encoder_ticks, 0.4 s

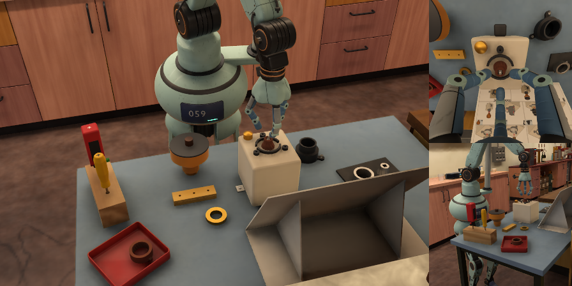R joints -24 15 113 -5 45 -43, 381 174 205, -1 0 -100, 33 94 -1, 38, tips 0 -27 147, 23 14 147, -23 13 147. Torso joints 261. Base. Camera 1325 11 886, -79 2 -61, 4 100 -3
1773,2214,3334,1991,2561,1557,38,0,-27,147,23,14,147,-23,13,147,261,0,0,2048

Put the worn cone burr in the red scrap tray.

1774,2215,3337,1992,2554,1556,38,0,-27,147,23,14,146,-23,13,147,261,0,0,2048
